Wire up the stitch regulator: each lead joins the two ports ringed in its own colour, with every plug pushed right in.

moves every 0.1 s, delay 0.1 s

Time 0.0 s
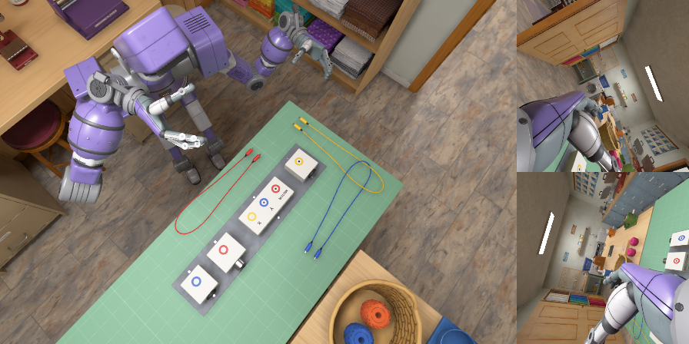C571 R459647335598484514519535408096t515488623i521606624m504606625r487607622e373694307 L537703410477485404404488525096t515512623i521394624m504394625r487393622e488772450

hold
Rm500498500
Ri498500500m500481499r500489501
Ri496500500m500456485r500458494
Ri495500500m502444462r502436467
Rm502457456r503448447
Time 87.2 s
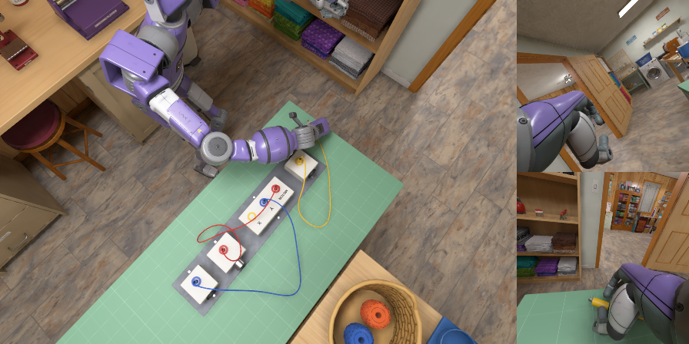C571 R545768389484591539593500538010t518529606i517565608m506543574r490540566e461711341 L564711469549585481421553531010t517471606i518435608m507456574r490460566e481716541

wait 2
Ri500499500
hold
Rt500502500i501497500
Rt500505500i501495500
hold
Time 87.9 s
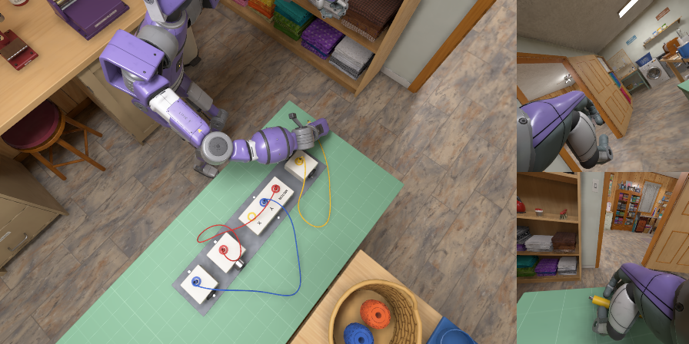C571 R545769389484591539593500538009t518530606i518564608m506543574r490540566e461712341 L564711469549585481421553531010t517471606i518435608m507456574r490460566e481716541

Ri500495500
Ri500495500
Rt500498499i500498499
Rt500502498i501496497m500500498r500500498
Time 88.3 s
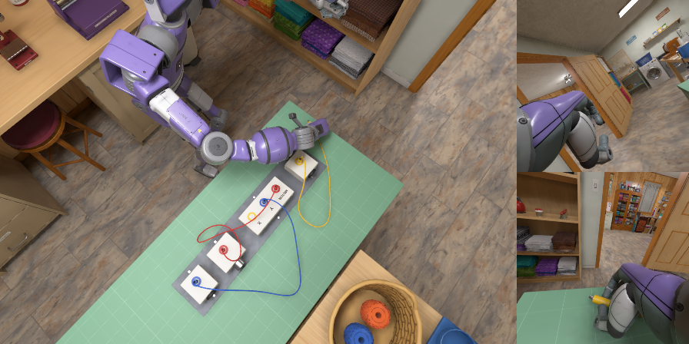C571 R545769389484591539593500538003t518533607i518559608m506543574r490540566e461712341 L564711469549585481421553531010t517471606i518435608m507456574r490460566e481716541

Rt501506496i502494496m500500497r500500497
R500499500t500504498i500497498m500500497
R500491500t500503499i500497499m500500497r500500497
R500481500499500499500m500500497r500500497
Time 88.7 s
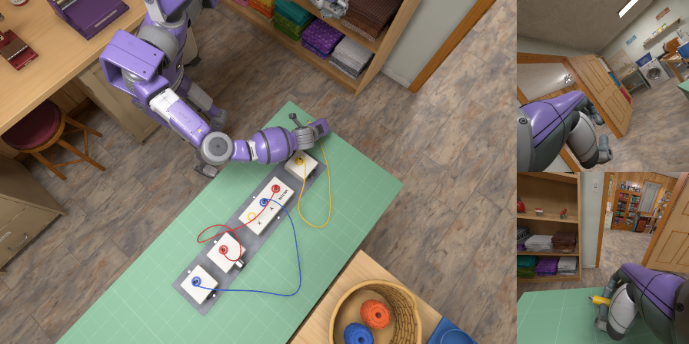C571 R545769389484591539593500538002t518534605i519558607m506543572r490540563e461712341 L564711469549585481421553531010t517471606i518435608m507456574r490460566e481716541

R500466500495496494500m500500497
R500455501491493490500m500500497r500500497e497471486
R500448501489491487500t500503499i501496499m500500497e496467486
R500448501488491486500m500500497r500501497e496469488
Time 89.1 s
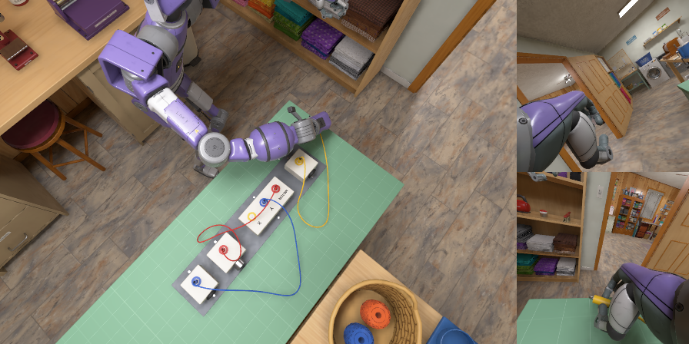C571 R546757389489594533591495542002t518534606i518559607m506543568r490540560e460705337 L564711469549585481421553531010t517471606i518435608m507456574r490460566e481716541

R500448501488491486500m500500497e496472490
R499448501488490487500m500501498e496473492
R499447501489490486500i500496498m500501498r500501499e497473494
R500451501489491487500m500501499e496475495
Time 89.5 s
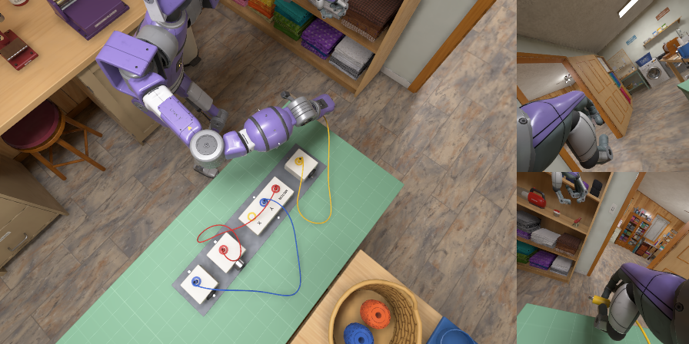C571 R546735388506599516582487555002t518534606i519558608m506544565r490541557e458692333 L564711469549585481421553531010t517471606i518435608m507456574r490460566e480716541

R500471500493495492500r500501499
R500489500
hold
hold
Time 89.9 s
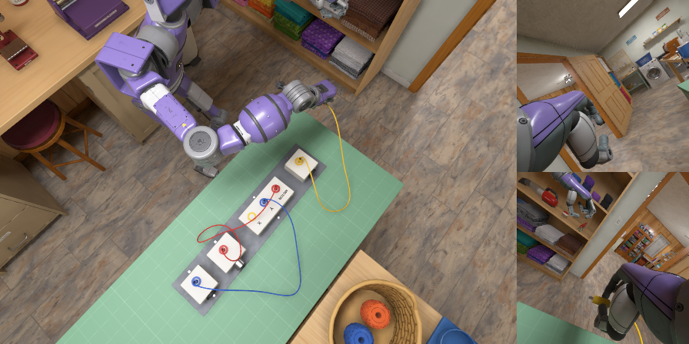C571 R546722388517598506575483563003t518534606i518558608m506545564r490542556e457686331 L564711469549585481421553531010t517471606i518435608m507456574r490460566e481716541

R500500500
hold
hold
hold
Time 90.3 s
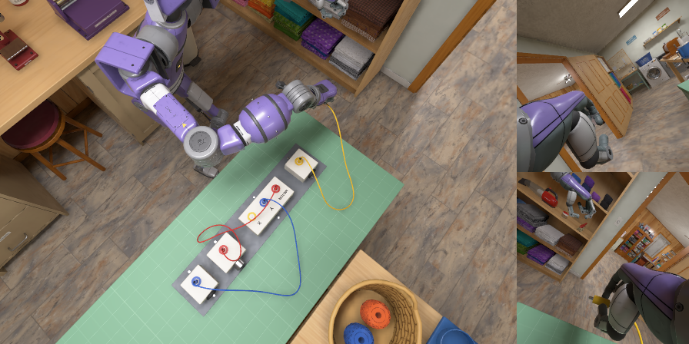C571 R546722388517598507575483563003t518534606i518558608m506545564r490542556e457686331 L564711469549585481421553531010t517471606i518435608m507456574r490460566e481716541

hold
hold
B500500493
B500500480
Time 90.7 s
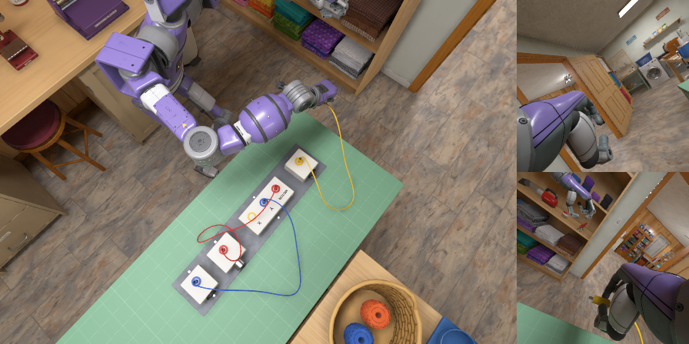C571 R546722388517598507575483563003t518534606i518558608m506545564r490542556e457686331 L564711469549585481421553531010t517471606i518435608m507456574r490460566e481716541

R500500500 B500500463
B500500448
B500500437
B500500430
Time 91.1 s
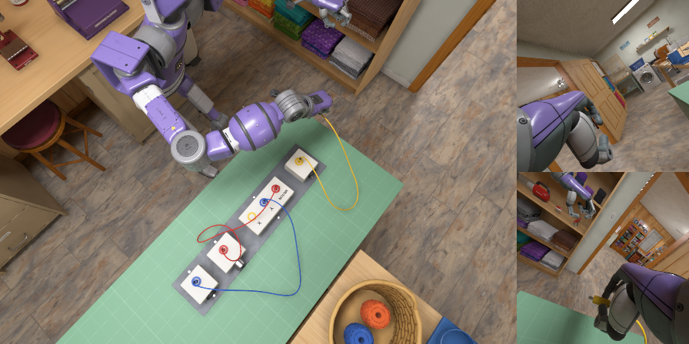C571 R541722376518598505581483556003t518534606i518558608m506545564r490542556e447686327 L566711455547585476424553538010t517471606i518435608m507456574r490460566e490716534

B500500426
B500500429
B500500436
B500500447
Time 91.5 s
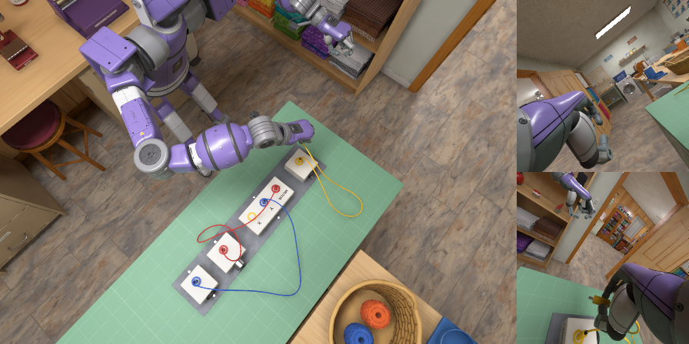C571 R525722351519598501591482538003t518534606i518558608m506545564r490542556e423686322 L565711423541585467433553553010t517471606i518435608m507456574r490460566e507716516

B500500463
B500500478
hold
hold
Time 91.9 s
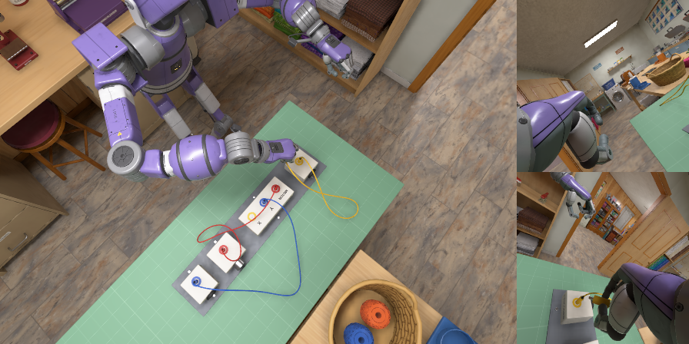C571 R513722337519598499595482527003t518534606i518558608m506545564r490542556e409686321 L562711404537585463440553560010t517471606i518435608m507456574r490460566e515716504

hold
hold
hold
hold
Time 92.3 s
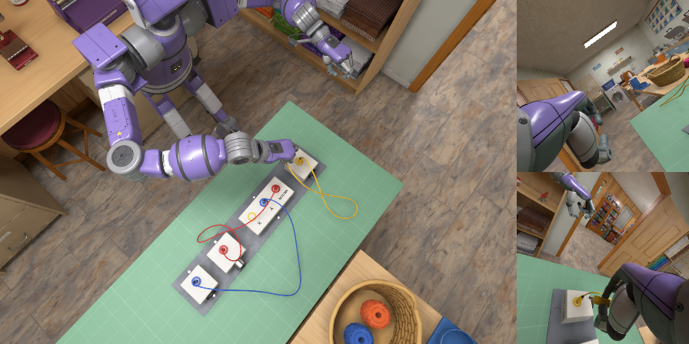C571 R513722337518598499595483527003t518534606i518558608m506545564r490542556e409686321 L562711404537585462440553560010t517471606i518435608m507456574r490460566e515716504

R492501488493496497500
R483502475487493493500
R478503467484491492500
R477503468484490492500
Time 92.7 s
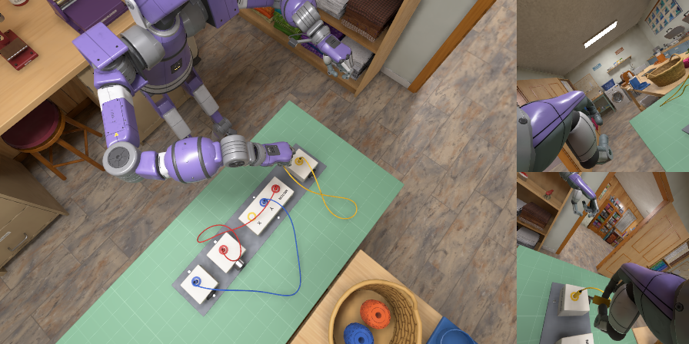C571 R511722332523597492592481533003t518534606i518558608m506545564r490542556e404687320 L562711404537585462440553560010t517471606i518435608m507456574r490460566e515716504

R478503469483490492500
R479503468483491492500e470505497
R479504469484491492500e471505499
R479505468483491492500
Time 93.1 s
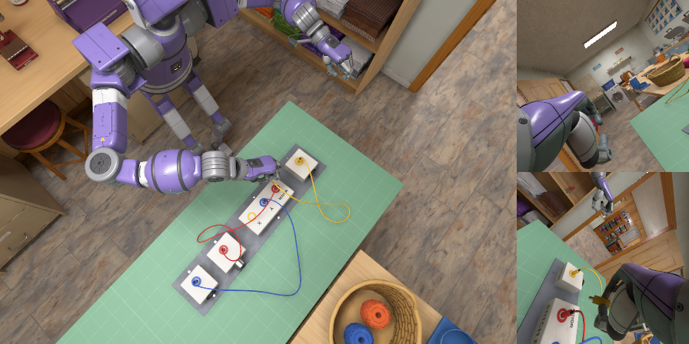C571 R502723319537589474584480550003t518534606i518558608m506545564r490542556e392690318 L562711404537585462440553560010t517471606i518435608m507456574r490460566e515716504

R479509469483490492500
R480513470483490492500
R482518473484491492500
R483524475483491492500
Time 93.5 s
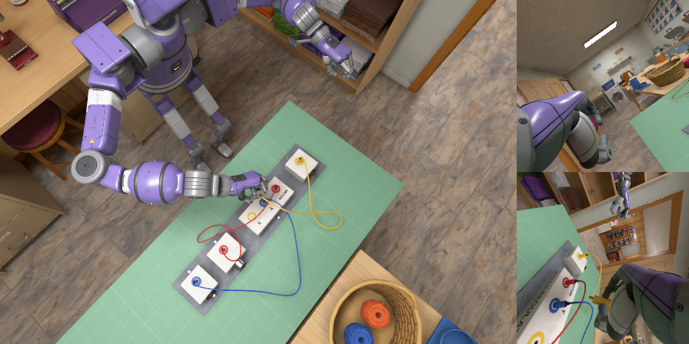C571 R495726305551576460574484565003t518534606i518558608m506545564r490542556e381694319 L562711404537585462440553560010t517471606i518435608m507456574r490460566e515716504

R487530481483491492500
R491533487483491491500
R494537492483490492500
R496535496484491493500
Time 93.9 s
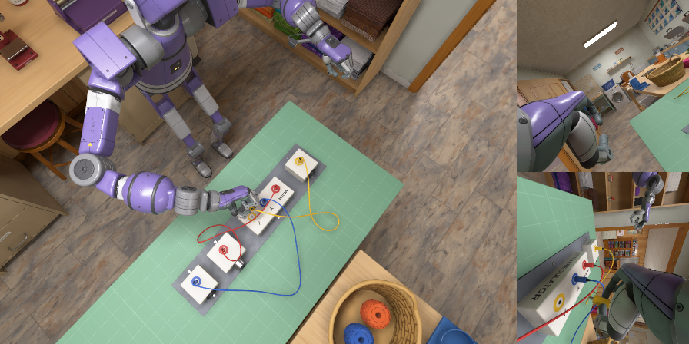C571 R489737297565559452564492577003t518534606i518558608m506545564r490542556e374704321 L562711404537585462440553560010t517471606i518435608m507456574r490460566e515716504

R499523498489495495500e498518506
R500509500
R500500500t501503499
hold
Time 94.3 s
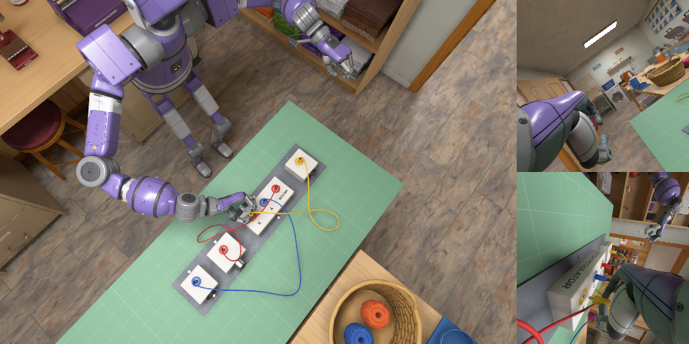C571 R489746295573546449557500582003t518534606i518558608m506545564r490542556e373712324 L562711404537585462440553560010t517471606i518435608m507456574r490460566e515716504

R500500500500499500500
hold
hold
R501501500
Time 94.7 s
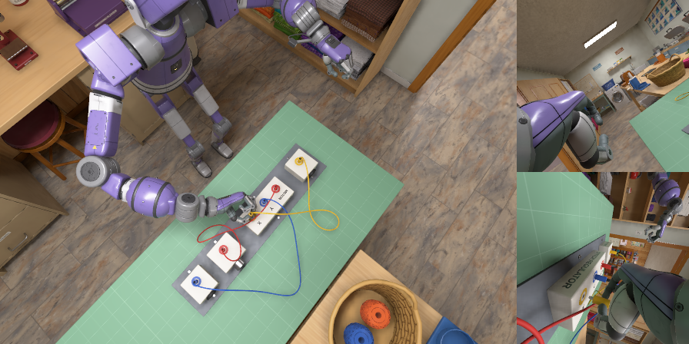C571 R489746296573546450556500583003t518534606i518558608m506545564r490542556e373713324 L562711404537585462440553560010t517471606i518435608m507456574r490460566e515716504

R502503499501499499500
R502505499
R501505499
R501503500
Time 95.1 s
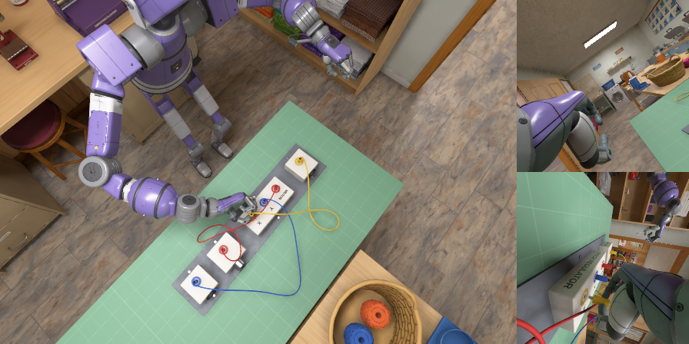C571 R489747295574546451556499583003t518534606i518558608m506545564r490542556e374714324 L562711404537585462440553560010t517471606i518435608m507456574r490460566e515716504

R500504500
R500504500
R500504500
R500503500
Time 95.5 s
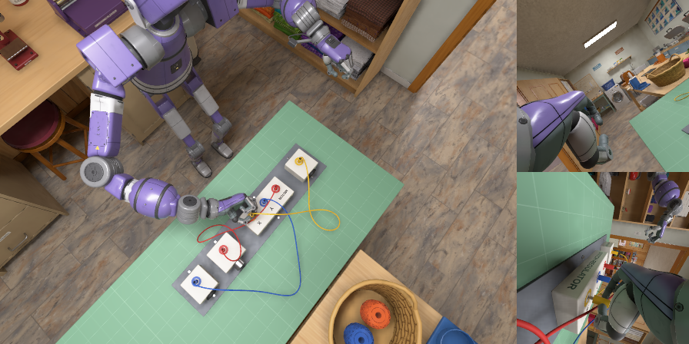C571 R490749295574546451556499583003t518534606i518558608m506545564r490542556e374715325 L562711404537585462440553560010t517471606i518435608m507456574r490460566e515716504

R500503500
R500503500
hold
Rt501504498i501495497r500501500
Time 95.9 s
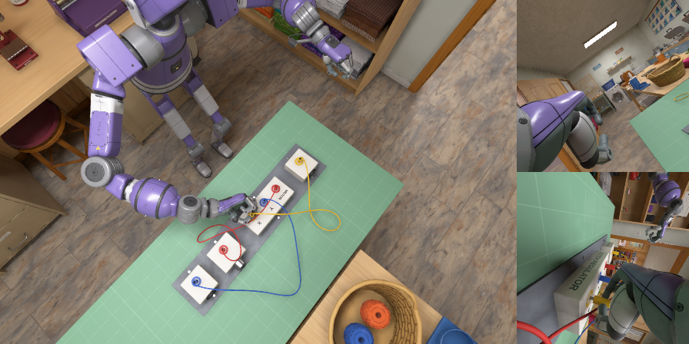C571 R490749295574546451556499583003t518534606i518558608m506545564r490542556e374716325 L562711404537585462440553560010t517471606i518435608m507456574r490460566e515716504

Rt501505498i501494497
Rt501506497i501493496m500501499
R500503499502500498500t502513494i503488493m500500501r500500501
R500505499505500496500t503520488i504481487
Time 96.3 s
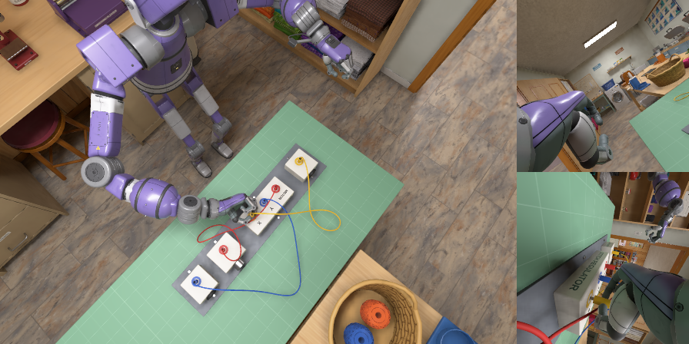C571 R490749295574546451556499583003t517534606i518558607m506545563r490543556e374716325 L562711404537585462440553560010t517471606i518435608m507456574r490460566e515716504

R499508499508500494500t503521488i503480486m500500501
R498509498509500494500t504521487i499478484m500500499r500500499
R499510499508500495500t507521487
R500511500505500497500i504479486
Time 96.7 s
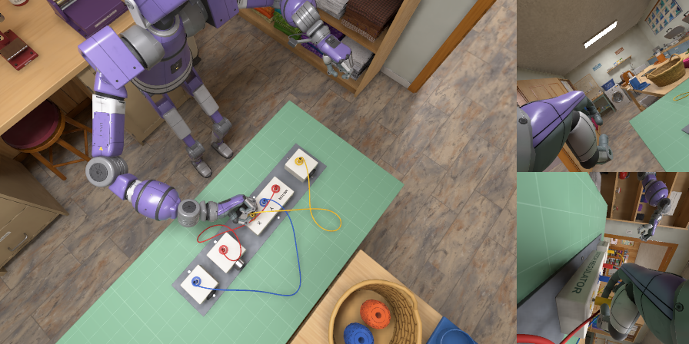C571 R490751295578545455555487582001t514536605i519557607m506545564r490543557e375721327 L562711404537585462440553560010t517471606i518435608m507456574r490460566e515716504

R500512501
R500511501t506522486
R501512501
hold
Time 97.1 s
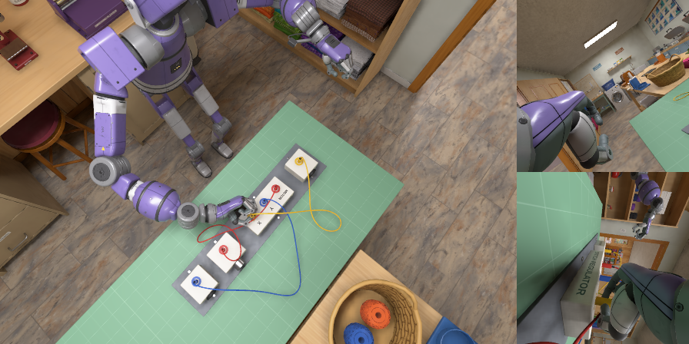C571 R490752295579544457555482582000t514536605i519557607m506545563r490543556e376724329 L562711405537585462440553560010t517471606i518435608m507456574r490460566e515716504

hold
R501506501498500502500t507519488i504480487
R500502501496500504500t507515492i504483491m500501499r500500499
R501501501494499505500t506511495i502487494r500501499e497488494
